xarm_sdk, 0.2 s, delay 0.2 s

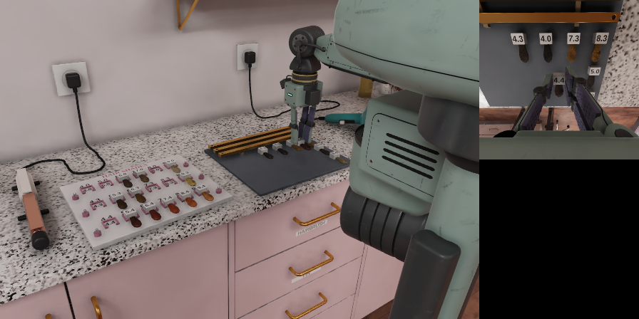R 682 -269 68, 0 -1 -100, -7 -100 1, 21. Base. Camera 0 416 476, 73 -52 -45, -58 -82 1
arm.set_servo_cartesian([682.0, -269.5, 67.9, 179.7, -0.1, -3.9])
arm.set_gripper_position(149)
base.move(0.0, 0.0, 0.0)

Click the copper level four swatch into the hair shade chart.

arm.set_servo_cartesian([678.4, -172.1, 73.3, 179.9, 0.3, -3.4])
arm.set_gripper_position(84)
base.move(-0.1, -0.1, 0.0)
